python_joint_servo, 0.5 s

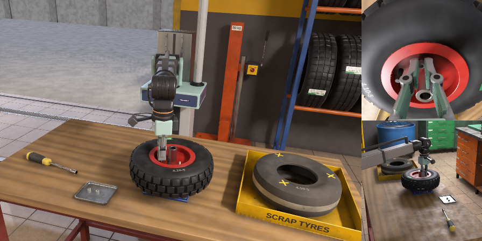R joints -15 97 186 186 0 -97 82, 849 210 127, 0 0 -100, -92 -38 0, 9. Torso joints 566. Base. Camera 1614 427 586, -90 -19 -39, -23 97 5
arm.servo_j([-0.257, 1.689, 0.186, 0.186, 0.000, -1.690, 1.434])
arm.gripper.move(0.009)
torso.move(0.566)
base.move(0.000, 0.000, 0.000)

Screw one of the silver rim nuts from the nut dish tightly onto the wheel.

arm.servo_j([-0.257, 1.689, 0.186, 0.186, 0.001, -1.690, 1.690])
arm.gripper.move(0.024)
